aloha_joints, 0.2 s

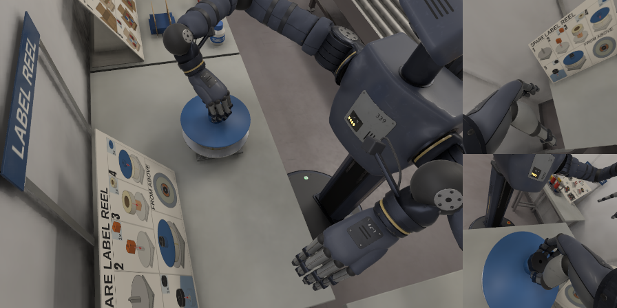R joints 109 59 -100 95 136 -89 -81, 446 -252 149, 0 0 -100, -46 89 0, 39, tips 14 22 124, 21 77 125, 3 76 125, -13 71 122, -28 73 109. L joints 122 60 -83 119 89 -93 59, 456 230 284, 0 0 -100, -100 0 0, 96, tips 15 12 123, 21 -106 124, 4 -106 125, -13 -107 122, -28 -104 102. Torso joints 639. Base. Camera 702 268 833, -28 -45 -85, -89 45 6
[2.134, 1.050, -1.452, 2.084, 1.559, -1.631, 1.033, 1.00, 0.015, 0.012, 0.123, 0.021, -0.106, 0.124, 0.004, -0.106, 0.125, -0.013, -0.107, 0.122, -0.028, -0.104, 0.102, 1.897, 1.038, -1.754, 1.666, 2.381, -1.558, -1.405, 0.40, 0.014, 0.022, 0.124, 0.021, 0.077, 0.125, 0.003, 0.076, 0.125, -0.013, 0.071, 0.122, -0.028, 0.073, 0.109, 0.639, 0.000, 0.000, 0.000]

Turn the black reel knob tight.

[2.133, 1.052, -1.453, 2.087, 1.557, -1.630, 1.034, 1.00, 0.015, 0.012, 0.123, 0.021, -0.106, 0.124, 0.004, -0.106, 0.125, -0.013, -0.107, 0.122, -0.028, -0.104, 0.102, 1.960, 1.189, -1.788, 1.843, 2.269, -1.289, -0.971, 0.25, 0.019, 0.058, 0.111, 0.020, 0.054, 0.120, 0.004, 0.064, 0.122, -0.013, 0.071, 0.122, -0.028, 0.073, 0.109, 0.640, 0.000, 0.000, 0.000]
